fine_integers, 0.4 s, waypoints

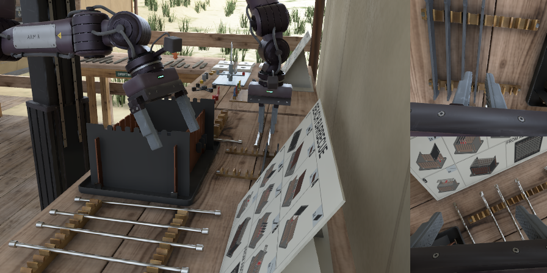R 553 -202 205, 50 3 -87, 6 -100 0, 110. L 557 180 114, -1 -1 -100, -92 -40 1, 20. Base. Camera 1006 -745 457, -54 77 -34, 81 58 2
55304,-20193,20474,-30226,-866,-8083,11000,55732,17959,11442,26191,-17161,-74,1953,0,0,0

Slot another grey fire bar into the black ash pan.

55306,-20189,20465,-30232,-868,-8077,11000,55956,17689,3869,26236,-17270,-10,1953,3,-5,1
